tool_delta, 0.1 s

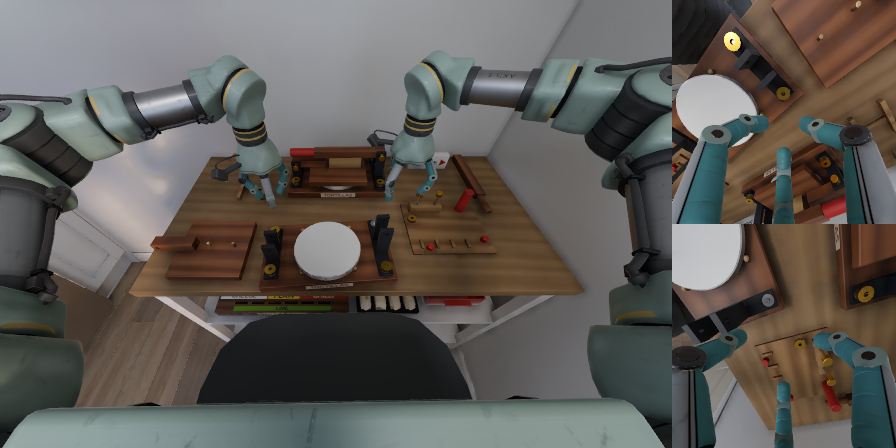R 172 384 447, 1 100 -2, 72 1 69, 82, tips 0 -55 147, 40 23 147, -40 23 147. L -163 381 409, 1 100 -1, -99 1 17, 40, tips 0 28 146, 25 -14 147, -24 -14 146. Base. Camera 555, 0 77 64, 100 0 0

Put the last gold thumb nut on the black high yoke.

R488523500501501488481t500508500i490494500m511494500 L500500500500500500501t500500500i501500500m499500500 B500500500
